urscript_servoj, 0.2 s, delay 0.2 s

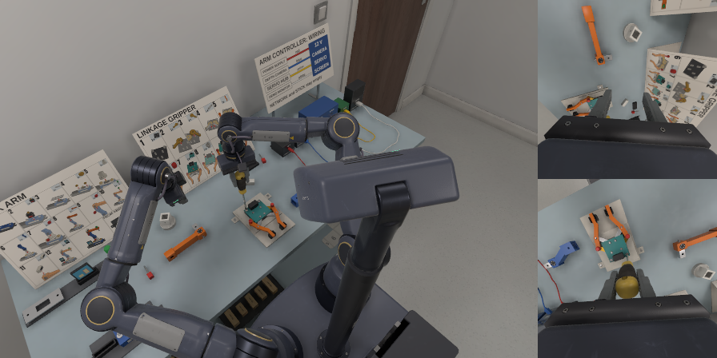R joints 18 48 68 79 125 -97 -114, 497 -111 198, -3 2 -100, 28 96 1, 33. L joints 24 63 100 82 96 -96 134, 551 77 255, 34 -27 -90, 91 -16 39, 55. Torso joints 498. Base. Camera -112 228 1007, 52 -39 -76, -66 -75 -6
servoj([0.3090, 0.8374, 1.1870, 1.3801, 2.1786, -1.6934, -1.9885]) # right
rq_move(179) # right
servoj([0.4202, 1.1029, 1.7492, 1.4328, 1.6827, -1.6768, 2.3468]) # left
rq_move(127) # left
set_torso([0.498])
set_base([0.000, 0.000, 0.0000])

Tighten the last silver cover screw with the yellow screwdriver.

servoj([0.3024, 0.8304, 1.1590, 1.3928, 2.1869, -1.6696, -1.8686]) # right
rq_move(255) # right
